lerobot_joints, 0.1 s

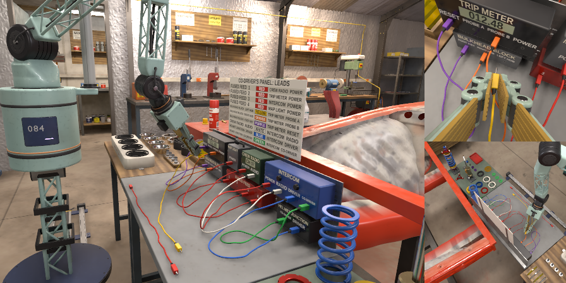R joints -43 57 130 -57 -41 -8, 378 577 163, -18 58 -79, 96 28 -1, 11. Torso joints 318. Camera 1513 123 483, -88 42 -23, 42 91 1
{"j1.pos": -42.9, "j2.pos": 56.8, "j3.pos": 129.8, "j4.pos": -57.1, "j5.pos": -40.9, "j6.pos": -7.9, "grip.pos": 6, "t1.pos": 317.7}

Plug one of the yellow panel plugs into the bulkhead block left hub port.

{"j1.pos": -45.6, "j2.pos": 57.0, "j3.pos": 129.8, "j4.pos": -46.2, "j5.pos": -42.2, "j6.pos": -7.8, "grip.pos": 0, "t1.pos": 317.6}
